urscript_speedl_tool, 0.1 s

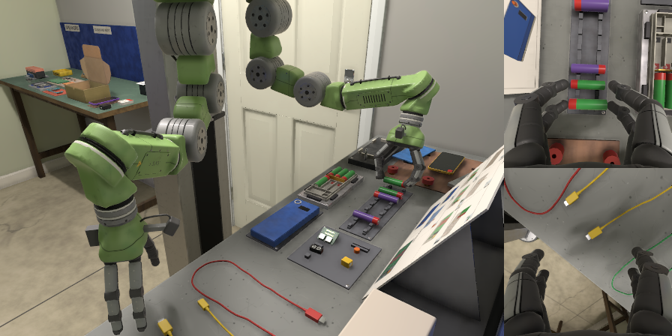R -210 454 473, 4 100 0, 10 0 -100, 126, tips 18 -74 147, 18 74 147, -18 74 147, -18 -74 147. L 383 480 901, -24 92 -30, -77 0 64, 58, tips 18 38 147, 18 -37 147, -18 -39 147, -18 40 147. Base. Camera 537, -1 44 90, 100 3 0

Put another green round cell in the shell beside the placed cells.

speedl(in_tool([0.000, 0.000, 0.000, 0.00, 0.00, 0.00]), a=5) # right
rq_move(0) # right
set_thumb([0.000, 0.000, 0.000]) # right
set_index([0.000, 0.000, 0.000]) # right
set_middle([0.000, 0.000, 0.000]) # right
set_ring([0.000, 0.000, 0.000]) # right
speedl(in_tool([0.039, 0.055, -0.006, 0.22, -0.01, -0.52]), a=5) # left
rq_move(137) # left
set_thumb([0.000, 0.000, 0.000]) # left
set_index([0.000, 0.000, 0.000]) # left
set_middle([0.000, 0.000, 0.000]) # left
set_ring([0.000, 0.000, 0.000]) # left
set_base([0.000, 0.000, 0.00])
